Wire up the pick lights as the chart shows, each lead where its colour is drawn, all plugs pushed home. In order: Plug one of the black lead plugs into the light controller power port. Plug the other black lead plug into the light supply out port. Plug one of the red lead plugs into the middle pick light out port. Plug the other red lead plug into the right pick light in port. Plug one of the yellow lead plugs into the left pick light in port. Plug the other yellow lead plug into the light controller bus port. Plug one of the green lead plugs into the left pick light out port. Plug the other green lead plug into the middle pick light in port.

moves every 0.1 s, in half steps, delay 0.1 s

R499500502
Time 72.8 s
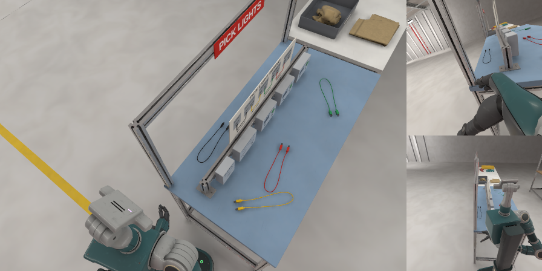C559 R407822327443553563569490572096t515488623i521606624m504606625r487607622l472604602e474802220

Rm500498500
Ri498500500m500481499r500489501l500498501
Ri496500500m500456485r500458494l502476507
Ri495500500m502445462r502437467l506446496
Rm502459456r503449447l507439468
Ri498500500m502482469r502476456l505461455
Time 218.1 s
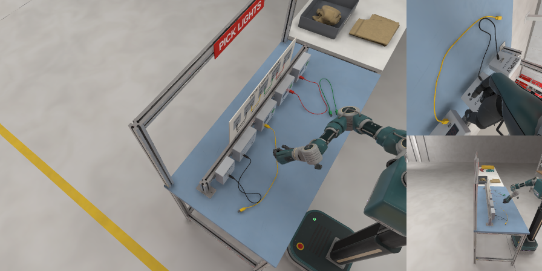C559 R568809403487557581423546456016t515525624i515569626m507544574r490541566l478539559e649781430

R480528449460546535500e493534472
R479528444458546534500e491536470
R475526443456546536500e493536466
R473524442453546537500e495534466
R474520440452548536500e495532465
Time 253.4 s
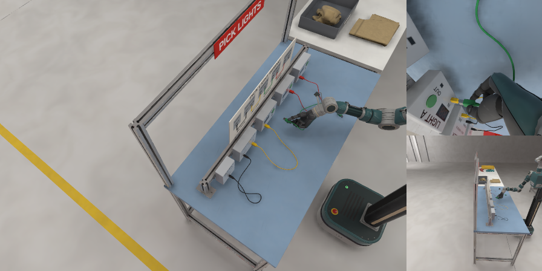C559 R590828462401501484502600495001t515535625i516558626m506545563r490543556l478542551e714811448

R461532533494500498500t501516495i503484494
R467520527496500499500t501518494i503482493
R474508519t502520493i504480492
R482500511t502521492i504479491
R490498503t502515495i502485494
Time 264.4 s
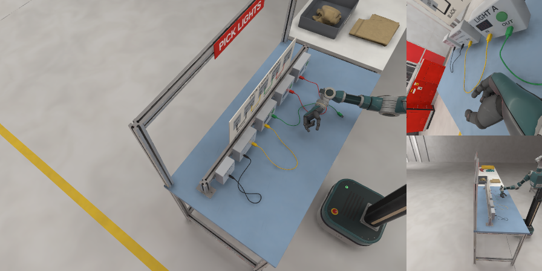C559 R620821441501515401409540505016t515525624i515569626m506544574r490540566l479539560e721806464

R515504476518472521500
R515504476518474521500
R515504476520474522500
R517504476521472520500
R517504476519472519500
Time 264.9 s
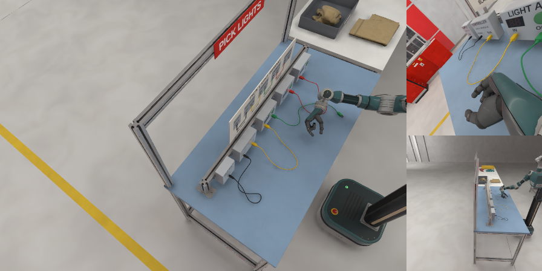C559 R625824436521535409403522487016t515525624i515569626m506544574r490540566l479539560e718805464

R515504474518472521500
R515504474518472521500
R517502474520474522500
R517502474520474522500
R515502476519472519500
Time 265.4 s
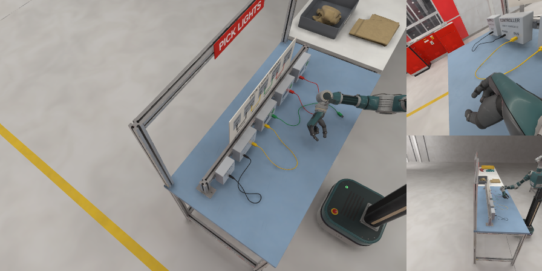C559 R630826430534557425407506463016t515525624i515569626m506544574r490540566l479539560e716804465

R512502479517474519500
R510502484514480515500
R508502490509488510500
R504500495505494504500
R501500496
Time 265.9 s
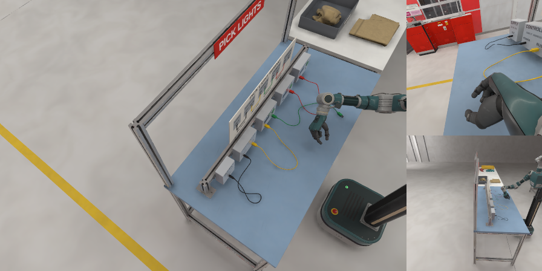C559 R633827426538571440415500447016t515525624i515569626m506544574r490540566l479539560e714803465

hold
R501500496500500500500
B500499500
B501495500
B503488500
B506480500
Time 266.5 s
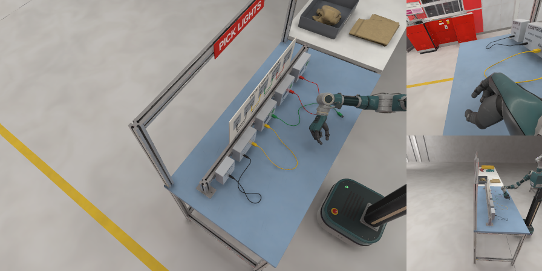C559 R633827427538571440416500446016t515525624i515569626m506544574r490540566l479539560e715803466

R501500503 B508471500
B510464500
R502498501 B512458500
B514453499
B515448499
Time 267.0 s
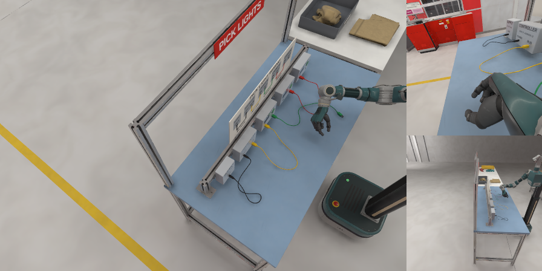C559 R639827445538571440416500447016t515525624i515569626m506544574r490540566l479539560e722803487

B515445500
B515444500
B516444500
B516445500
B515448500
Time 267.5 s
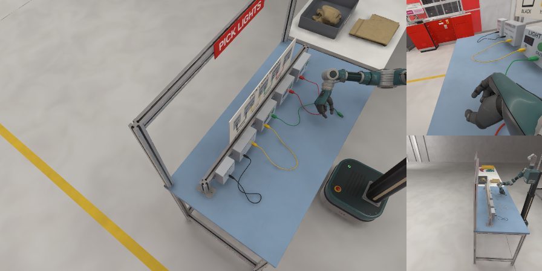C559 R650827474538571440415500447016t515525624i515569626m506544574r490540566l479539560e733803516

B513451500
B512456500
B511462500
B509468499
B507475499
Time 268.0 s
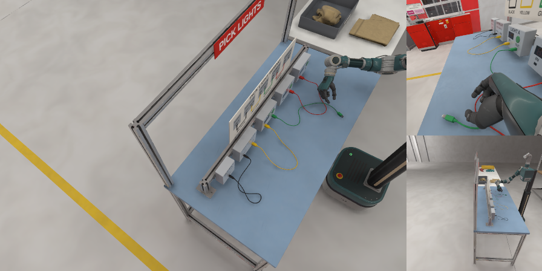C559 R658827496538571440415500447016t515525624i515569626m506544574r490540566l479539560e740803535

B505484500
B502493500
hold
hold
hold
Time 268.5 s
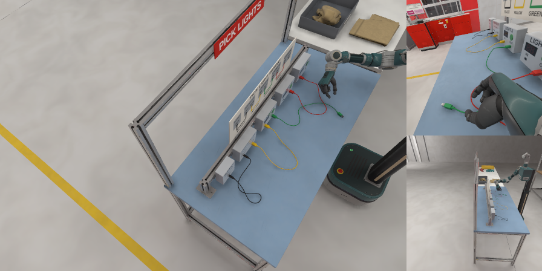C559 R661827503538571440415500447016t515525624i515569626m506544574r490540566l479539560e742803542

hold
hold
hold
hold
R507506486i500499499
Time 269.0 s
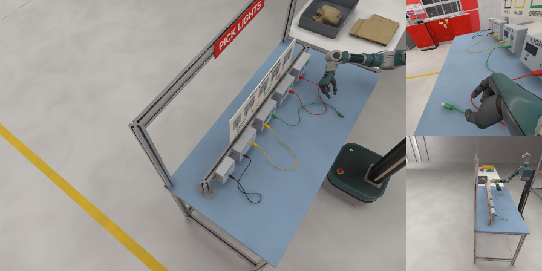C559 R661827503538571440415500447016t515525624i515569626m506544574r490540566l479539560e743803542

R514512471
R524522455
R529526447
R531530441502502501500
R531530441
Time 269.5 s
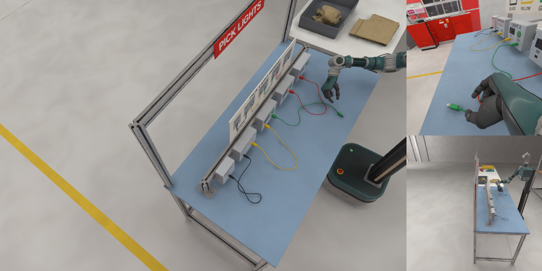C559 R666832494538571440415500447015t515525624i516568625m506544574r490540566l479539560e749808538

R530536445
R525542452
R516540467
R507534486
R502528494
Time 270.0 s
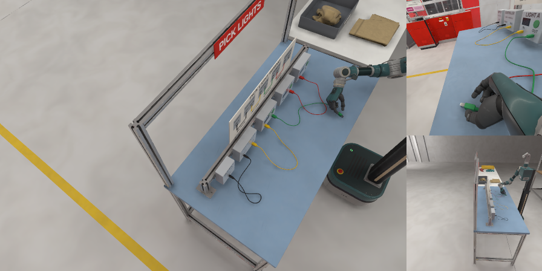C559 R672841483537571440415500448015t515525624i516568625m506544574r490540566l479539560e754812533

R501520498
R501512498
R501510498
hold
R501506496502500501500t499504499i500497499l500500499
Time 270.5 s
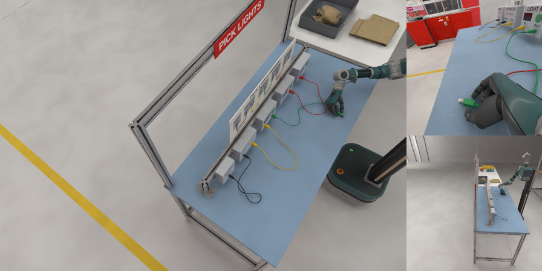C559 R672846483537571440415500448015t516525624i516567625m506544574r490540566l479539560e755813532

Rt500511498i501491498m500500497r500500497l500500498
Rt500518496i502485496l501500497
Rt500517495i502485496m500500497r500500497
R501500498t499509497i501492498m500500497r500500497l501501497
Rt498502500i500498500m500500497r500500497
